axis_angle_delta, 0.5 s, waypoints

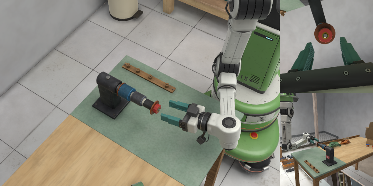R 609 -109 167, 14 -98 -16, 99 12 10, 60. Base. Camera 1232 259 1256, -47 -37 -80, -58 82 -4

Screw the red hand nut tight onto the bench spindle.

position: -0.8 2.1 2.5; rotation: 0.77 0.02 0.64 15.9
base: 0.0 0.0 0.0
